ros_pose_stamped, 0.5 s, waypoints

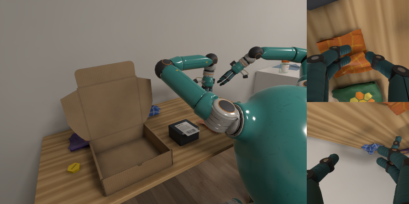R 495 -74 1020, 47 55 -69, -76 65 0, 70, tips 0 -44 146, 12 43 146, -12 43 146. L 428 88 942, 0 14 -99, 99 -16 -2, 25, tips 0 22 145, 12 -20 146, -12 -21 147. Base. Camera -398 628 1362, 89 -25 -39, -30 -95 -9
right_pose: {position: {x: 0.4949, y: -0.0737, z: 1.0203}, orientation: {x: -0.385, y: 0.836, z: 0.165, w: 0.355}}
right_gripper: {position: 0.0697}
right_thumb: {thumb_x: 0.0000, thumb_y: -0.0441, thumb_z: 0.1456}
right_index: {index_x: 0.0115, index_y: 0.0426, index_z: 0.1464}
right_middle: {middle_x: -0.0115, middle_y: 0.0427, middle_z: 0.1464}
left_pose: {position: {x: 0.4283, y: 0.0884, z: 0.9418}, orientation: {x: -0.761, y: -0.645, z: -0.046, w: 0.053}}
left_gripper: {position: 0.0252}
left_thumb: {thumb_x: 0.0000, thumb_y: 0.0220, thumb_z: 0.1450}
left_index: {index_x: 0.0115, index_y: -0.0201, index_z: 0.1464}
left_middle: {middle_x: -0.0115, middle_y: -0.0206, middle_z: 0.1468}
base: {forward: 0.0000, left: 0.0000, turn_left: 0.000}

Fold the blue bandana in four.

right_pose: {position: {x: 0.4949, y: -0.0767, z: 1.0232}, orientation: {x: -0.386, y: 0.827, z: 0.172, w: 0.371}}
right_gripper: {position: 0.0703}
right_thumb: {thumb_x: 0.0000, thumb_y: -0.0444, thumb_z: 0.1456}
right_index: {index_x: 0.0115, index_y: 0.0430, index_z: 0.1465}
right_middle: {middle_x: -0.0115, middle_y: 0.0431, middle_z: 0.1464}
left_pose: {position: {x: 0.5302, y: 0.1019, z: 0.9455}, orientation: {x: -0.830, y: -0.549, z: -0.077, w: 0.062}}
left_gripper: {position: 0.0259}
left_thumb: {thumb_x: 0.0000, thumb_y: 0.0224, thumb_z: 0.1451}
left_index: {index_x: 0.0115, index_y: -0.0205, index_z: 0.1466}
left_middle: {middle_x: -0.0115, middle_y: -0.0210, middle_z: 0.1469}
